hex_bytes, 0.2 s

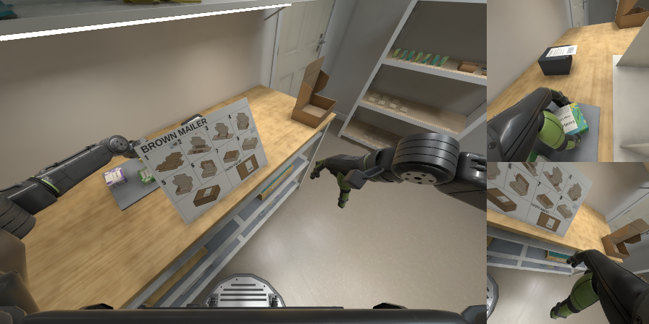R 237 388 251, 3 100 -7, -34 8 94, 91, tips 15 -6 124, 24 100 126, 6 99 125, -10 40 66, -21 40 59. L -315 536 479, 40 91 -8, -15 -2 -99, 57, tips 15 -11 125, 23 -84 126, 6 -84 126, -10 -40 63, -21 -39 57. Base. Head 0 48. Camera 1423, 0 74 67, 100 0 0

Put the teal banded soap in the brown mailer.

8008008008008008000E78008008008008008008008008008008008008008008008008008008008008008EF8017F47F580082E7FF80982C7FE8018017E18077F37F0800800800800800
